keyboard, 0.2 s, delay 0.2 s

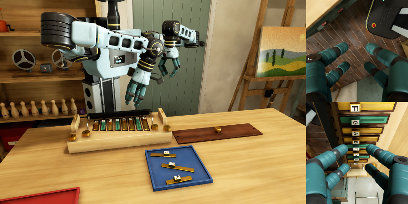R -82 291 682, -37 93 -7, 19 0 -98, 28, tips 19 -22 131, 19 22 131, -19 22 131, -19 -22 131. L 86 251 948, 0 100 0, -92 0 40, 26, tips 19 21 131, 19 -21 131, -19 -21 131, -19 20 131. Base. Camera 442, 0 40 92, 100 -1 0

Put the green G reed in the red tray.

R> z9 thumb 0 -7 2 index 0 7 2 middle 0 8 2 ring 0 -9 2 L> x1
